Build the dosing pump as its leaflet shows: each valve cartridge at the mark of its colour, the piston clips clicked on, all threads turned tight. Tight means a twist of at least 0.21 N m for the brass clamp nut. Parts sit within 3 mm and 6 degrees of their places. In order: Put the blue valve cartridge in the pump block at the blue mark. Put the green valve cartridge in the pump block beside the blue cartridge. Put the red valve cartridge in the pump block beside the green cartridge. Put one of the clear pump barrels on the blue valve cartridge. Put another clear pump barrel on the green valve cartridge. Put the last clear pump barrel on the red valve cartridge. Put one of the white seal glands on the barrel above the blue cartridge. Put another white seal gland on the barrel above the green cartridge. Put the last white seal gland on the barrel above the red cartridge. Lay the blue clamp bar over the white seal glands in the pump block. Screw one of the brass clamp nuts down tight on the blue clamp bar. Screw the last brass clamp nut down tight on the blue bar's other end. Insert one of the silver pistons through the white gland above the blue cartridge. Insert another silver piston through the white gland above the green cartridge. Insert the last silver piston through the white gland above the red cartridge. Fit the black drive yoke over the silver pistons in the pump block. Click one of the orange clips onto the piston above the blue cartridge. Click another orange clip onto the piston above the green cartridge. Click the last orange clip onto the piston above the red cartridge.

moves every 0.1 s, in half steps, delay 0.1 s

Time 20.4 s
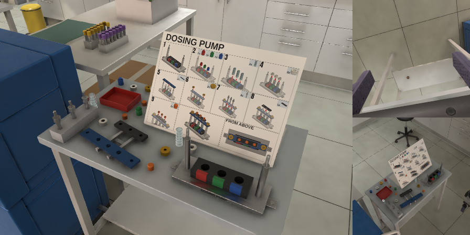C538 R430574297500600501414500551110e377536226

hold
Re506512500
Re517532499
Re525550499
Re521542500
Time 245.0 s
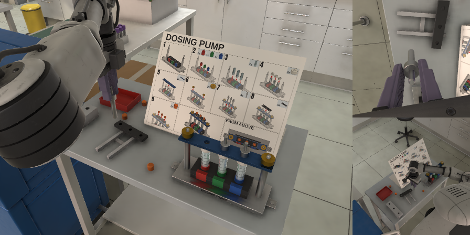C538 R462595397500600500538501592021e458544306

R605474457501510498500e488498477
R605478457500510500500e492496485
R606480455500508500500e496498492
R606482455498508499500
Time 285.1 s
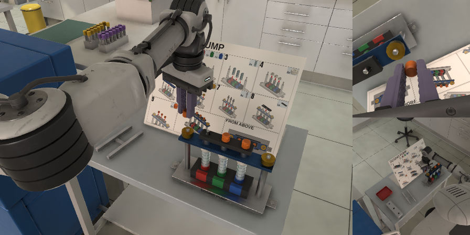C538 R507599384499600501428499570017e460551307

R554468446
R539486462
R524500476
R512506489
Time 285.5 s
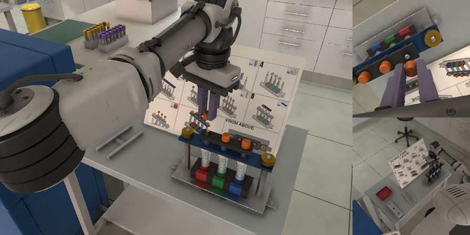C538 R515595376500600501428499569017e459550306

hold
hold
hold
R497510501
R497518503
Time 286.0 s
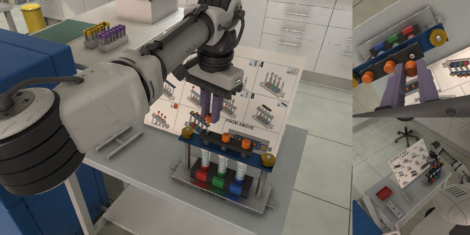C538 R516596375500600501428500570017e459550305

R496524501
R497526501
R498524499e501506498
R500518500
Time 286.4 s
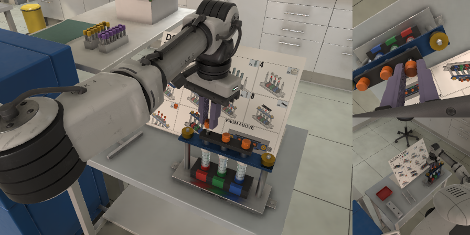C538 R516601375500600501428499570017e459553305

R500512500
R500512500
R500510500
R500510500
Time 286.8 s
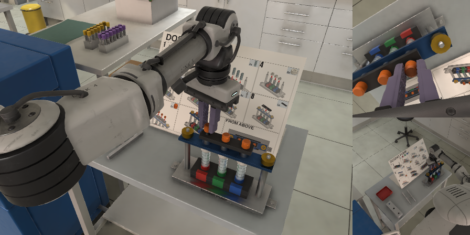C538 R516603375500600500428500570017e459554304

hold
hold
hold
hold
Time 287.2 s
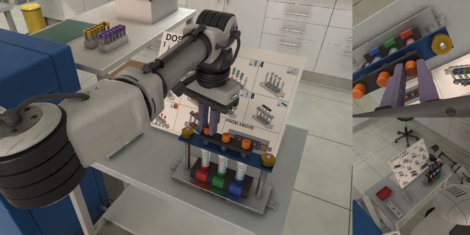C538 R516605375500600500428500570017e459554304

R499504502
R499510502
R499514502
R500514500
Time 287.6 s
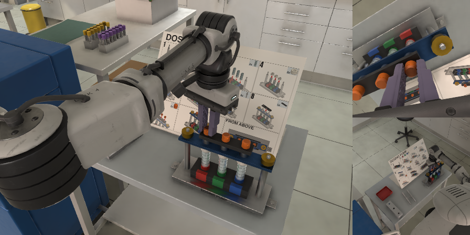C538 R516606375500600500428500570017e460555304

R500518500
R500522500
R499522502499498502500
R499520502
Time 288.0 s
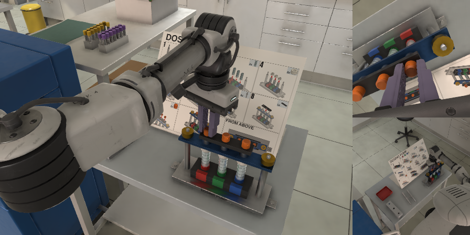C538 R516606375501600501428500569017e459555304

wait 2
R499510502
R499502502499500502510
R499500502
hold
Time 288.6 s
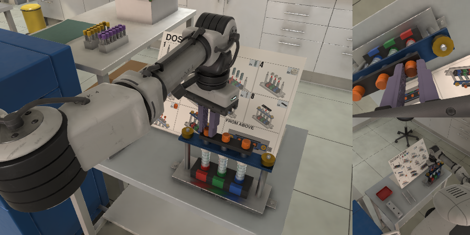C538 R516606375500600500428500569017e460555304

hold
hold
hold
hold
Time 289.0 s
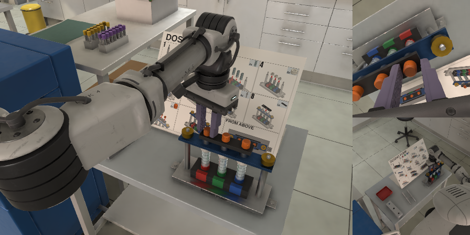C538 R516606375500600500428500569027e460555305

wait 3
R500486500e499486502
R501470498500500500523
R497450491
R491440481
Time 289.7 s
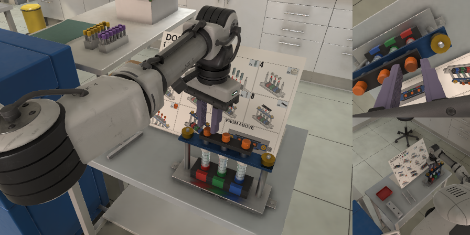C538 R516602375500600500428499569028e459553305

R481430465e479462473
R473428452
R472434447
R473446452
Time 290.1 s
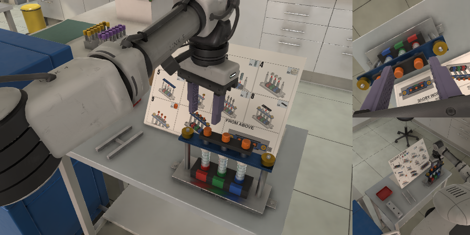C538 R511588367500600500428500569050e455547299

R478462462
R485472472
R491484487
hold
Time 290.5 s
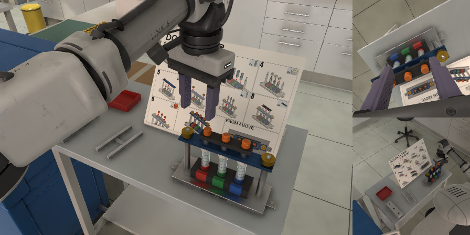C538 R507580360500600501428500569050e451543293

hold
hold
hold
hold
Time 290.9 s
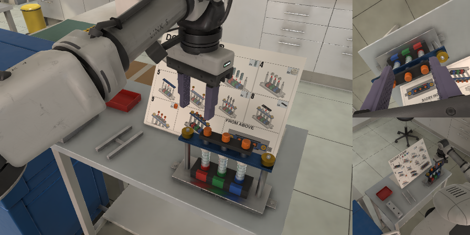C538 R507580360500600500428500569050e450543293

hold
hold
hold
hold
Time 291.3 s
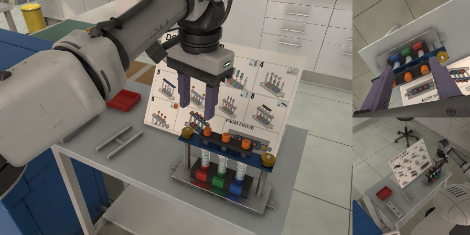C538 R507580360500600500428500569050e450543293

done
